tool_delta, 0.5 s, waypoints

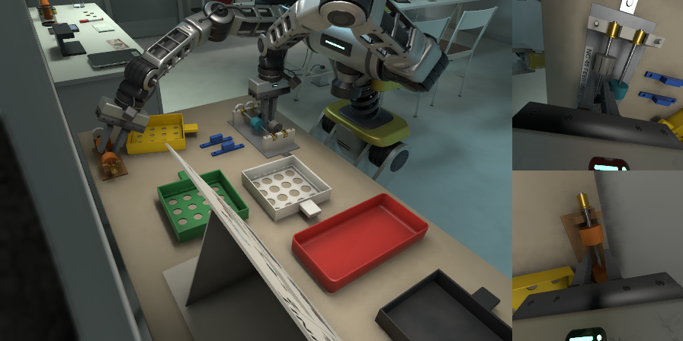R -355 480 706, -47 84 -28, -72 -54 -43, 24. L 50 467 872, 0 100 -1, -85 0 -53, 13. Base. Camera 520, 2 61 80, 100 -3 0

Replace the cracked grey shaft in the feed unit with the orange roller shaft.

R501499507500499500476 L500500508501499500487 B499500500
